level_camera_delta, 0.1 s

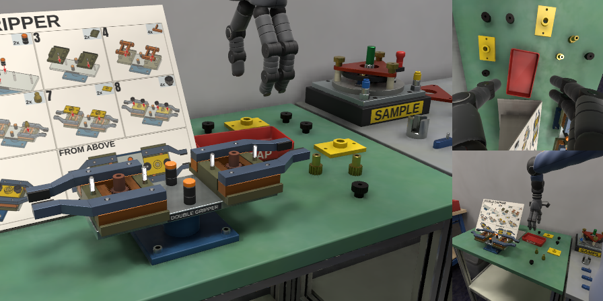R 51 208 859, 0 100 1, 46 1 -89, 96, tips 0 -64 177, 15 53 178, -15 56 179. Camera 362, 0 38 93, 100 0 0

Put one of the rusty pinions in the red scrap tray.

R496500437498500499482t500509500i500488500m500489500
